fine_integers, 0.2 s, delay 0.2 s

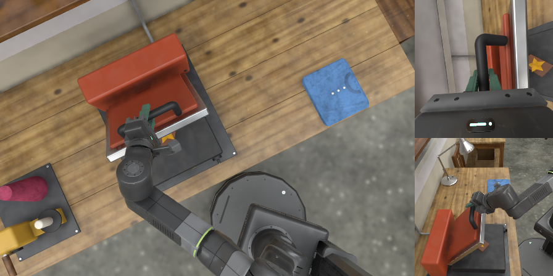R 569 -298 411, 25 -73 -64, -48 49 -73, 22. Camera 364 -219 1281, 4 -7 -100, -95 -32 -1
56922,-29760,41051,-8741,26966,-13252,2184

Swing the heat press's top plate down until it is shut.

51919,-24726,36226,-8621,26731,-13650,1594
